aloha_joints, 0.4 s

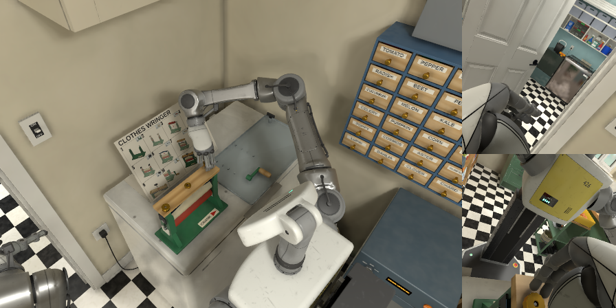R joints 109 59 -109 85 -29 91 59, 532 -167 248, 0 1 -100, -89 45 1, 31, tips 15 27 134, 25 75 136, 7 74 135, -11 45 65. L joints 31 52 22 129 51 -94 98, 606 421 376, 62 -65 -44, -69 -72 7, 104, tips 9 10 133, 25 -112 135, 6 -113 135, -11 -113 131. Torso joints 678. Base. Camera -74 335 1124, 47 -49 -73, -71 -70 1
[0.537, 0.902, 0.384, 2.252, 0.899, -1.633, 1.718, 1.00, 0.009, 0.010, 0.133, 0.025, -0.112, 0.135, 0.006, -0.113, 0.135, -0.011, -0.113, 0.131, 1.894, 1.029, -1.905, 1.480, -0.503, 1.594, 1.038, 0.30, 0.015, 0.027, 0.134, 0.025, 0.075, 0.136, 0.007, 0.074, 0.135, -0.011, 0.045, 0.065, 0.678, 0.000, 0.000, 0.000]

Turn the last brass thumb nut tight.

[0.537, 0.903, 0.387, 2.252, 0.902, -1.634, 1.718, 1.00, 0.009, 0.010, 0.133, 0.025, -0.112, 0.135, 0.006, -0.113, 0.135, -0.011, -0.113, 0.131, 1.957, 0.855, -1.893, 1.417, -0.778, 1.903, 0.394, 0.30, 0.015, 0.027, 0.134, 0.025, 0.074, 0.136, 0.007, 0.074, 0.135, -0.011, 0.043, 0.071, 0.678, 0.000, 0.000, 0.000]
